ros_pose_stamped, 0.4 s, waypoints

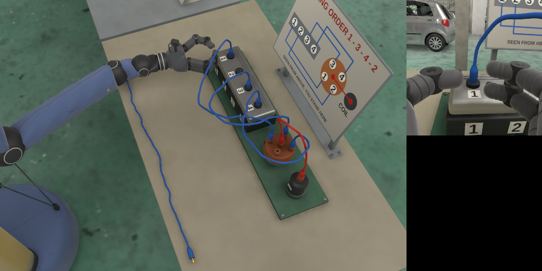R 445 -922 141, 30 -95 -1, -95 -30 0, 26, tips 0 -25 159, 15 23 160, -15 23 160. Base. Camera -581 -921 1251, 52 2 -85, 3 -100 -1
pose: {position: {x: 0.4452, y: -0.9222, z: 0.1410}, orientation: {x: 0.572, y: -0.419, z: 0.569, w: 0.417}}
gripper: {position: 0.0257}
thumb: {thumb_x: 0.0000, thumb_y: -0.0248, thumb_z: 0.1587}
index: {index_x: 0.0152, index_y: 0.0234, index_z: 0.1600}
middle: {middle_x: -0.0152, middle_y: 0.0234, middle_z: 0.1602}
base: {forward: 0.0000, left: 0.0000, turn_left: 0.000}

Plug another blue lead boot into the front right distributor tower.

pose: {position: {x: 0.4079, y: -0.8368, z: 0.1586}, orientation: {x: 0.618, y: -0.388, z: 0.533, w: 0.428}}
thumb: {thumb_x: 0.0000, thumb_y: -0.0250, thumb_z: 0.1590}
index: {index_x: 0.0152, index_y: 0.0235, index_z: 0.1602}
middle: {middle_x: -0.0152, middle_y: 0.0233, middle_z: 0.1603}
base: {forward: 0.0001, left: -0.0001, turn_left: 0.000}
